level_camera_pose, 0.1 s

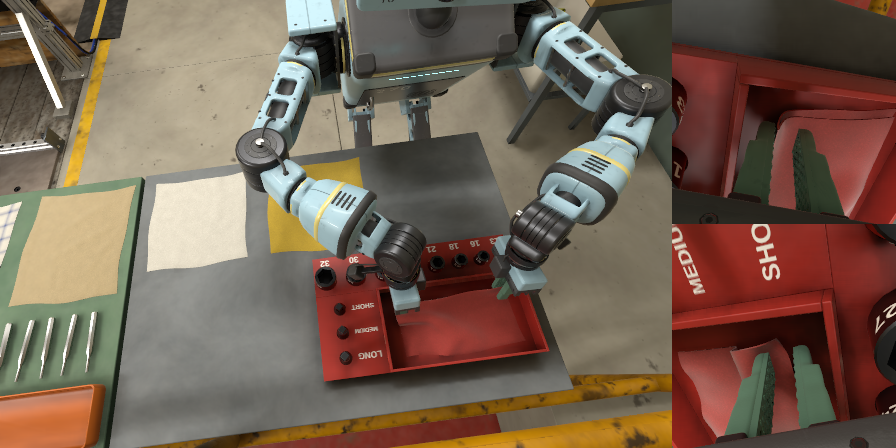R 101 743 144, 11 96 -25, -12 26 96, 16. L 316 742 173, -2 96 -28, 11 -28 -95, 16. Base. Camera 775, -5 91 41, 100 6 0
R525686286511596475488526596016 L579685293498596472511472405016 B500500500

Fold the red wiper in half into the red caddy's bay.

R525685286 L579684293498596473512473404016
